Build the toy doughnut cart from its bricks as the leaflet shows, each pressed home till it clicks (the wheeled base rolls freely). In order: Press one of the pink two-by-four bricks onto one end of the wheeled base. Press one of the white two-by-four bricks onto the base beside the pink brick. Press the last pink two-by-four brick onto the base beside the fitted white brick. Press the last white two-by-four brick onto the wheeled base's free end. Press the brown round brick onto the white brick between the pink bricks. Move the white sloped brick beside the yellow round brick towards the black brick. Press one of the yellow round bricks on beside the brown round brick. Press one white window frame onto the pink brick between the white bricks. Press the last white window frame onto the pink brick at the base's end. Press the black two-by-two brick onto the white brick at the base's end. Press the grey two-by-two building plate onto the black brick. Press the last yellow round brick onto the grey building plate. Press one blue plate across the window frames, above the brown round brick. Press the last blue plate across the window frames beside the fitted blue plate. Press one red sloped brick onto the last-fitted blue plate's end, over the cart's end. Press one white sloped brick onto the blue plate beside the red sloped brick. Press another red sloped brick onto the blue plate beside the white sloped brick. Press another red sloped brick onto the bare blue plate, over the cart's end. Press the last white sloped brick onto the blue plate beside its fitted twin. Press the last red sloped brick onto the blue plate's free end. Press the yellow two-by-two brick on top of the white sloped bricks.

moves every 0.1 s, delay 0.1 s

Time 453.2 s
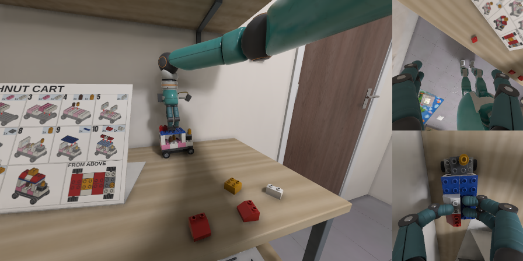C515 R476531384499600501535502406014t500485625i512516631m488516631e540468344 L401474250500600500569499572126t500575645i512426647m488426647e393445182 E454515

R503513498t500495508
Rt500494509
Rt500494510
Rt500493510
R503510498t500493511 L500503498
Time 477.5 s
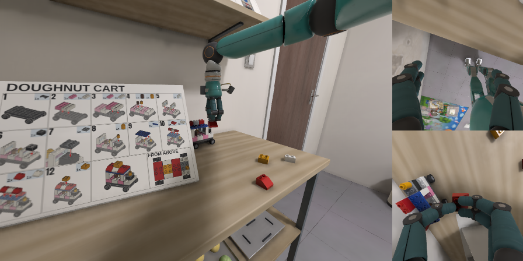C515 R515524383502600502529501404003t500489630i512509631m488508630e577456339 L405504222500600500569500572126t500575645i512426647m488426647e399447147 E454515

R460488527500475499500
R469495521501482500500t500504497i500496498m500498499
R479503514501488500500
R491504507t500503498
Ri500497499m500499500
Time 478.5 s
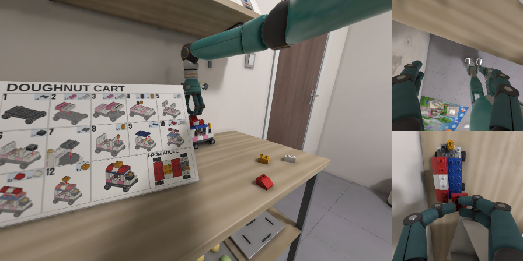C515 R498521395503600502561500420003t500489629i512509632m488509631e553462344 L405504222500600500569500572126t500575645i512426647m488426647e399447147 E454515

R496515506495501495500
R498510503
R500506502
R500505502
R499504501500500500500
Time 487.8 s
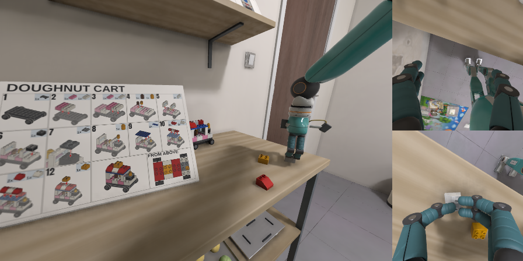C515 R586553363500600500452500412003t500488629i512509631m488508631e608443314 L405504222500600500569500572126t500575645i512426647m488426647e399447147 E454515

R500488500
R497476502500502500500
R482471509500508499500
R465474516500516499500
R454480522500524500500
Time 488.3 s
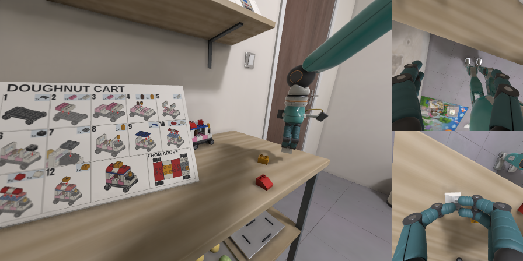C515 R581544365500600500445500416003t500489629i512509631m488508631e609441312 L405504222500600500569500572126t500575645i512426647m488426647e399447147 E454515

R450485525500530500500
R452488524500533500500
R455488522500535500500
R457489521501535500500
R458490520501535500500
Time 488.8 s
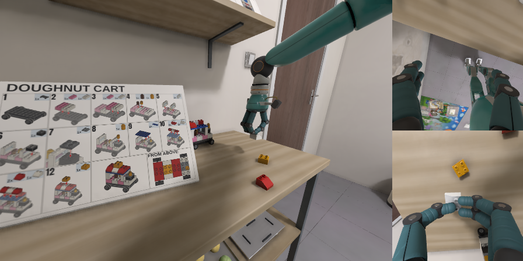C515 R555535378500600500408500461003t500489629i512509631m488508631e601448324 L405504222500600500569500572126t500575645i512426647m488426647e399447147 E454515

R459490519501535500500
R459490519501535500500
R459490520501535500500e467512520 Le500500501
R459490520500535500500
R456489521501535500500
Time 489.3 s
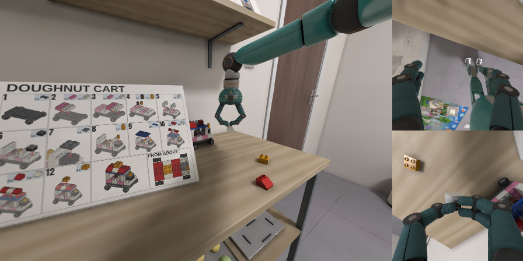C515 R533530388500600500403500525003t500489629i512509631m488508631e586456335 L405504222499600500569500572126t500575645i512426647m488426647e399448147 E454515

R454489522501534499500
R452488523501531500500
R454490522501528500500
R464497517501521500500
R476504512501512500500
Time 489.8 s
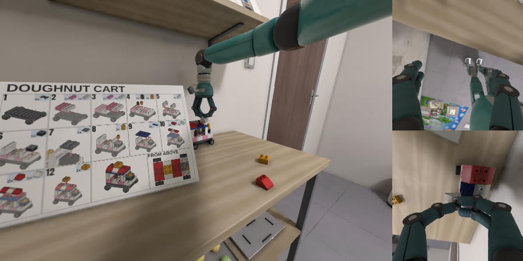C515 R508524400501600500433500574003t500489629i512509631m488508631e560463344 L405504222500600500569500572126t500575645i512426647m488426647e399448147 E454515

R489504506501506500500
R497502502
hold
hold
R499504500499500501500
R497507499498500502500
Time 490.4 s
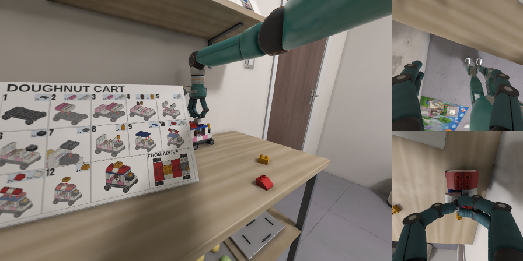C515 R503525402501600501439500580003t500489629i512509631m488508631e551465344 L405504222500600500569500572126t500575645i512426647m488426647e399448147 E454515

R496507499
R497504500
R498503500
R499502500
R500501500499500500500
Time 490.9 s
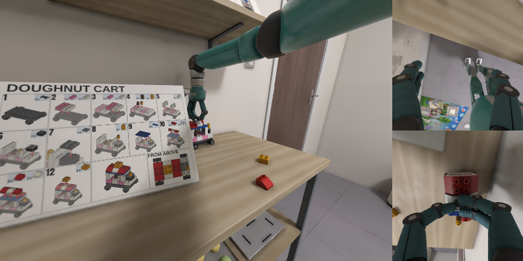C515 R502528402499600499439500580003t500489629i512509631m488508631e549467344 L405504222500600500569500572126t500575645i512426647m488426647e399448147 E454515

R500501500e497497500
hold
hold
hold
hold
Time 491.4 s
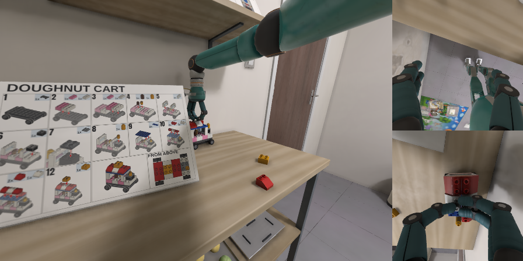C515 R502528402499600498439501580003t500489629i512509631m488508631e549466344 L405504222500600500569500572126t500575645i512426647m488426647e399448147 E454515

R500499500
R500498500
R499498501
hold
R499501500500499501500
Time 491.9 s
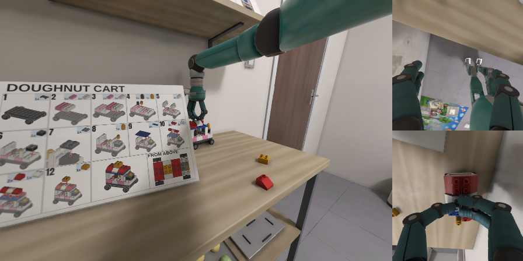C515 R502528402499600498439501580003t500489629i512509631m488508631e548466344 L405504222500600500569500572126t500575645i512426647m488426647e399448147 E454515

R500502500
hold
R500501500
hold
hold
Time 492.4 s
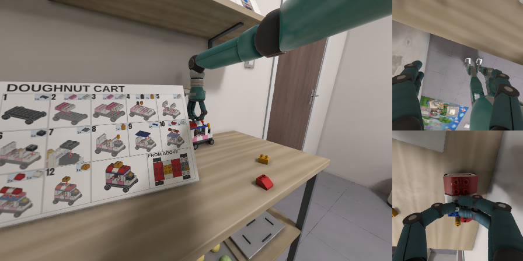C515 R502528402498600498439500579003t500489629i512509631m488508631e549466344 L405504222500600500569500572126t500575645i512426647m488426647e399447147 E454515

hold
Ri500497499m500498499
Rt500501500i500499500m500499500
Rt500499500i500501500m500501500
Rt500498500i500502500m500502500
Rt500496500i500504500m500504500
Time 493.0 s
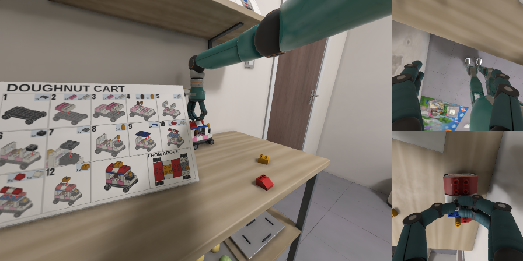C515 R502528402498600498439500579004t500488630i512509631m488509631e549466344 L405504222500600500569500572126t500575645i512426647m488426647e399448147 E454515

Rt500496500i500506500m500506500
hold
Ri500503500
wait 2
Rt500497500i500503500m500503500
Rt500491500i500509500m500509500
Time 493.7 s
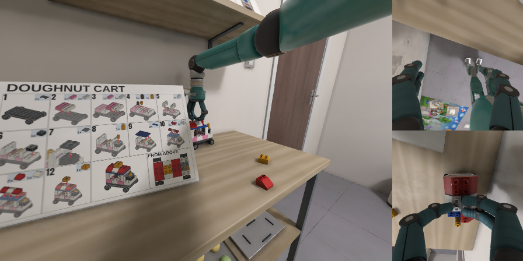C515 R502528402498600498439500579014t500484629i512515631m488515631e549466344 L405504222500600500569500572126t500575645i512426647m488426647e399447147 E454515

R500499501
R498498502501501500500
R496499504
R496500505501501499500
R496501505501502499500
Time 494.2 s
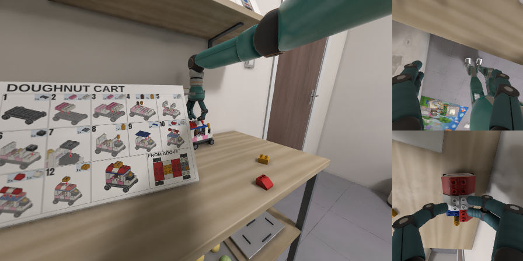C515 R501528403498600499439499580031t500475629i512524631m488523631e547466344 L405504222500600500569500572126t500575645i512426647m488426647e399447147 E454515

R497503503501501500500
R499505502
R500507501
R500508500
R500510500
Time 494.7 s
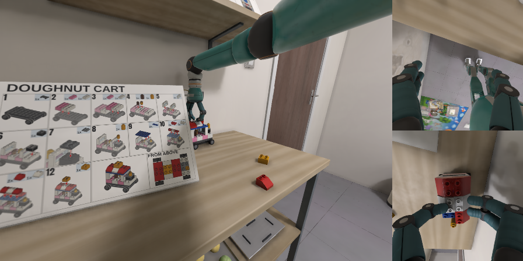C515 R500529405499600500441499580031t500475629i512524631m488524631e544467344 L405504222500600500569500572126t500575645i512426647m488426647e399448147 E454515

R500513501t500499502
R500514501t500498503
R499514501t500498505
R499514502
Rt500497507
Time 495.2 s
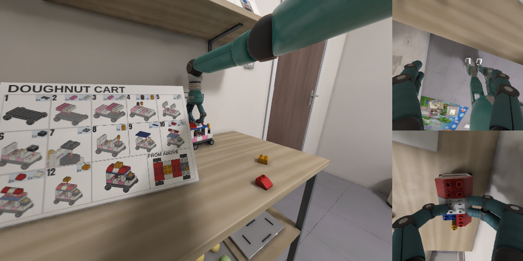C515 R500531404499600500441499581030t500476625i512524631m488524631e544469345 L405505222500600500569500572126t500575645i512426647m488426647e398448147 E454515

Rt500497508
hold
Rt500496509
Rt500495509
Rt500495510
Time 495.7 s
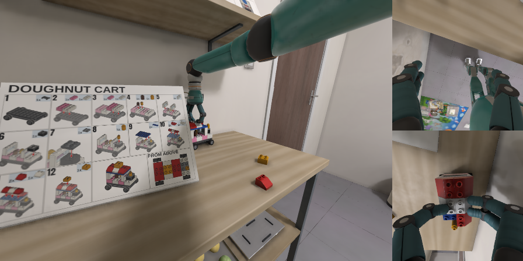C515 R500531404499600500441500581030t500477626i512524631m488524631e544469345 L405505222500600500569500572126t500575645i512426647m488426647e398448148 E454515

R499509502t500494510
R499502502t500494510
R500493503t500493509
R501482502t500498504i500496500m500497500
R503467498t500506498i500495500m500495500
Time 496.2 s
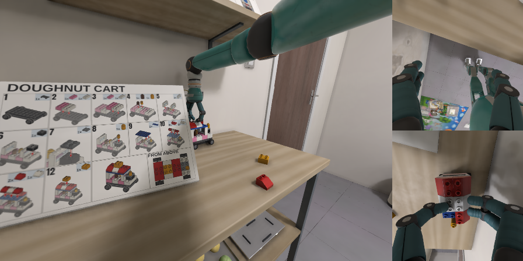C515 R499528404499600500441500580032t500475633i512524631m488524631e544467344 L405504222500600500569500572126t500575645i512426647m488426647e399448147 E454515

R505456492t500509494i500495500m500495500
R512468482t500507495i500495500m500495500e531477498
R519486471t500504497i500495500m500495500
R524498464500501500500t500502499i500496500m500496500
R527506458t500502500m500497500
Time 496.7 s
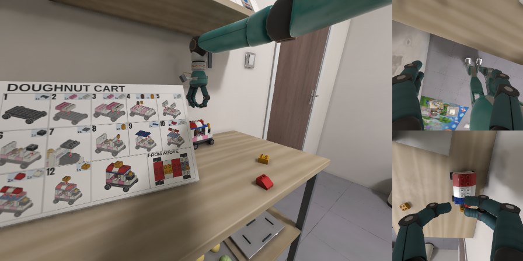C515 R505513397499600501441499580019t500481630i512517631m488517631e558457343 L405504222500600500569500572126t500575645i512426647m488426647e399447147 E454515

R529514454499501500500t500498500m500499500
R529519453t500502499i500497499m500497499
R529521454t500500499i500499500m500499500
R528521455t500503499i500498499m500498499
R529521455499501499500t500502500i500501500m500501500
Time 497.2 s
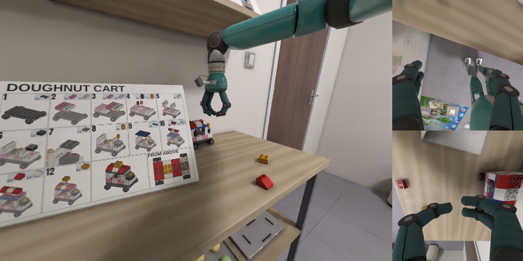C515 R520520373499600501442498581014t500483629i512514630m488514630e585453335 L405504222500600500569500572126t500575645i512426647m488426647e399447147 E454515

R528520456
R528521455
R529521455498500500500t500500501
R528520457
R526520458499501500500
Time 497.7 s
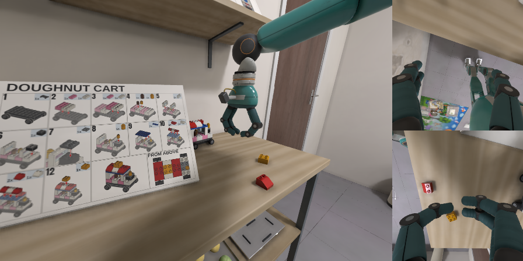C515 R536531349500600501443499582013t500485629i512514630m488514630e601447323 L405504222500600500569500572126t500575645i512426647m488426647e399447147 E454515

R522519464e515494483
R516518475
R509515486
R504509494
hold
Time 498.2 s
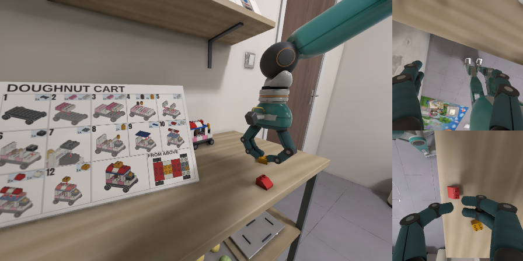C515 R546542332500600500444500583013t500484630i512514630m488515630e607444316 L405504222500600500569500572126t500575645i512426647m488426647e399448147 E454515

R500500500
hold
R500504500
R499513500
R499521500
R499522500
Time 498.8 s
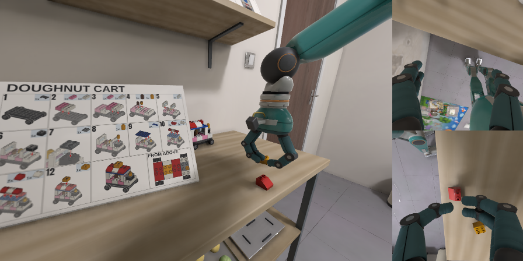C515 R546545332500600500443500582013t500484630i512514630m488515630e606444317 L405504222500600500569500572126t500575645i512426647m488426647e399448147 E454515

R499519500
R500514500
R500508500
R500504500
hold
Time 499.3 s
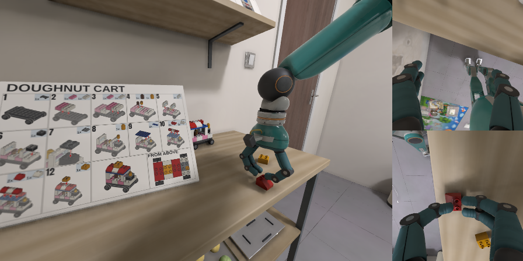C515 R546554332500600500443500582013t500484630i512514630m488515630e603448322 L405504222500600500569500572126t500575645i512426647m488426647e399447147 E454515

hold
Rt500505499i500495500m500495500
Rt500505499
Rt500505500
Rt500503500i500495500m500495500
Rt500503500i500495500m500495500
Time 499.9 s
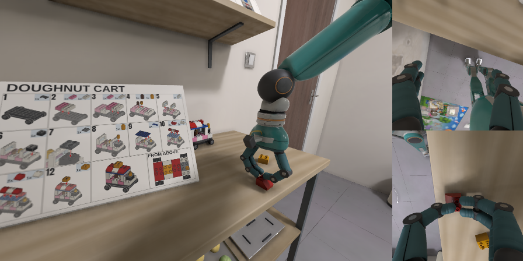C515 R546554332500600500443500582004t500489629i512510630m488510630e602448322 L405504222500600500569500572126t500575645i512426647m488426647e399448147 E454515

Rt500499500i500499500m500501500
Rt500501498i500499498m500500499
Rt500503497i500498497m500499498
Ri500498498
Rt500504498i500497499m500497499
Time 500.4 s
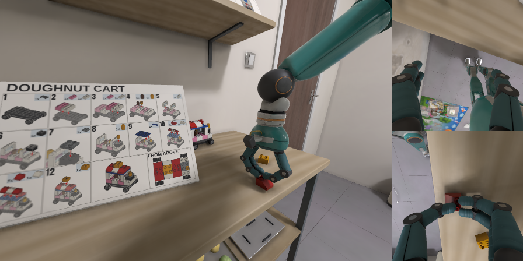C515 R546554332500600500443500582003t500489629i512510630m488509630e602448322 L405504222500600500569500572126t500575645i512426647m488426647e399447147 E454515

Rt500503498m500498499
Rt500502499
hold
R500496500
R500485500i500498499
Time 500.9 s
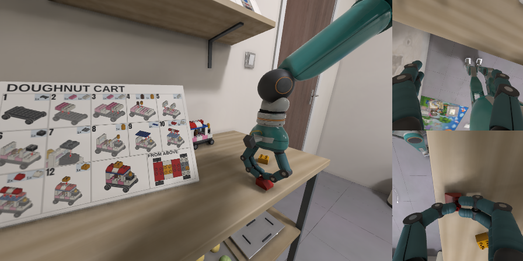C515 R546554332500600500443500582003t500489629i512509631m488509630e602448322 L405504222500600500569500572126t500575645i512426647m488426647e399448147 E454515

R498475506
R491471520
R483472535
R478477544500499500500
R477481548500498499500
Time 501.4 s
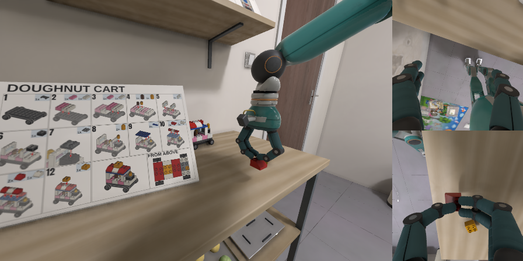C515 R542541340500600500444500583003t500489629i512509631m488509630e603446321 L405504222500600500569500572126t500575645i512426647m488426647e399448147 E454515

R476482550501498499500
R475482550501498500500
R475483549501498500500
R477483549501498500500
R476483550501498500500e466510521
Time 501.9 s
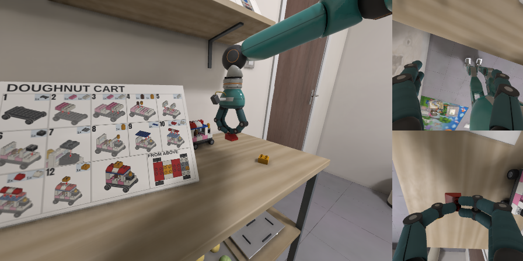C515 R529531367500600500441500580003t500489629i512509631m488509630e591452332 L405504222500600500569500572126t500575645i512426647m488426647e399448147 E454515

R476483550501498499500e461508519
R476483550502498499500t500503498i500497498e457509518
R477487548e455510515
R478491546501499500500t500504498
R481498541501499500500
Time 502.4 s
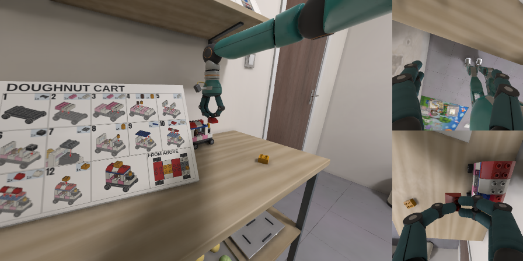C515 R516522393501600501438500578003t500489629i512509631m488509630e569458342 L405504222500600500569500572126t500575645i512426647m488426647e399447147 E454515

R488509528
R494515516
R499512507t500503498
R500504503501499500500t500502499i500497499
Rm500498500
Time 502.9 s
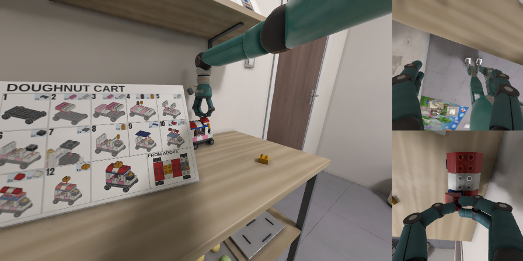C515 R510525406501600501437500577003t500489629i512510631m488509630e552464344 L405504222500600500569500572126t500575645i512426647m488426647e399447147 E454515

R500500500501500500500
hold
hold
hold
R500501500
